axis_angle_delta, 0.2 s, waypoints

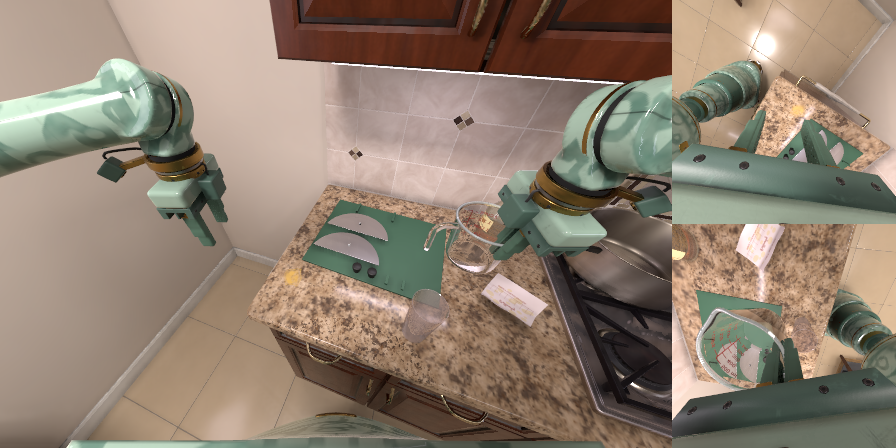R 342 -271 304, 11 0 -99, -99 0 -11, 4. L 400 225 297, 0 0 -100, 100 -2 0, 50. Base. Head 0 45. Camera 113 0 594, 71 0 -71, 0 -100 0

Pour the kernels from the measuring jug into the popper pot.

right position: -0.1 0.0 0.2; rotation: 0.75 -0.66 -0.10 0.8; gripper: 0.0
left position: 0.0 0.0 0.1; rotation: -0.74 -0.31 -0.59 0.8
base: 3.8 10.2 5.8
head: 0.2 0.0
